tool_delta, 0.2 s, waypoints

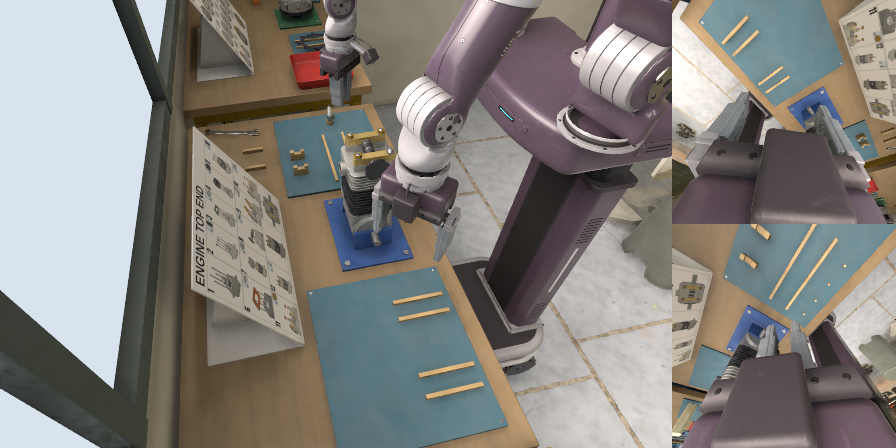R 0 556 895, 0 100 -1, 55 1 84, 21. L 104 505 420, 0 100 0, -83 0 56, 94. Base. Camera 787, -2 75 66, 100 2 0

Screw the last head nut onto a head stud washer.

R511517510499501485500 L500500500500500501500 B501501500
